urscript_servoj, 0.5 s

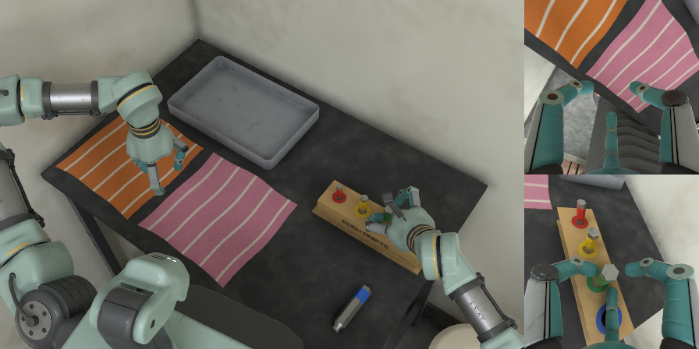R joints 56 52 -59 114 -137 59 -86, 576 -157 83, 59 52 -62, 64 -77 -3, 40, tips 0 -29 133, 25 15 133, -22 13 132. L joints 130 56 -124 119 -101 97 -4, 409 298 168, 0 0 -100, 87 -50 0, 60, tips 0 38 147, 33 -19 147, -33 -19 147. Torso joints 305. Base. Camera -111 -266 1153, 50 31 -81, 46 -89 -5
servoj([0.9819, 0.9089, -1.0312, 1.9972, -2.3975, 1.0277, -1.4923]) # right
rq_move(184) # right
set_thumb([0.000, -0.029, 0.133]) # right
set_index([0.025, 0.015, 0.133]) # right
set_middle([-0.022, 0.013, 0.132]) # right
servoj([2.2703, 0.9811, -2.1613, 2.0800, -1.7594, 1.6913, -0.0772]) # left
rq_move(148) # left
set_thumb([0.000, 0.038, 0.147]) # left
set_index([0.033, -0.019, 0.147]) # left
set_middle([-0.033, -0.019, 0.147]) # left
set_torso([0.305])
set_base([0.000, 0.000, 0.0000])

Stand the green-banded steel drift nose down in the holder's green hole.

servoj([1.0049, 0.9325, -1.0206, 2.0234, -2.3724, 1.0513, -1.4936]) # right
rq_move(166) # right
set_thumb([0.000, -0.031, 0.133]) # right
set_index([0.027, 0.016, 0.133]) # right
set_middle([-0.032, 0.018, 0.133]) # right
rq_move(147) # left
set_base([0.000, 0.000, -0.0001])
